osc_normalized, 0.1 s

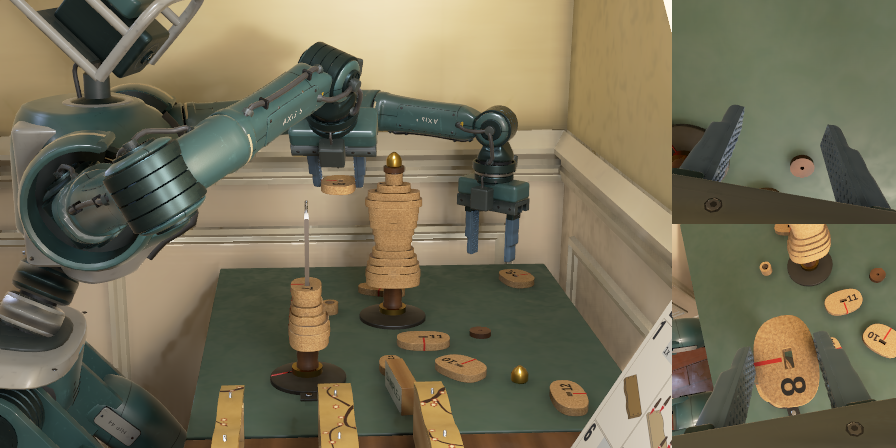R 375 -146 301, 8 64 -77, 99 -13 0, 46. L 639 130 107, 0 0 -100, 74 -67 0, 61. Base. Camera 318 -1600 644, 4 96 -27, 100 -4 0

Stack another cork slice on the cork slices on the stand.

[-0.019, 0.002, -0.008, -0.003, 0.000, 0.039, 0.23, 0.000, 0.000, 0.000, 0.000, 0.000, 0.000, -0.12, 0.000, 0.000, 0.000]
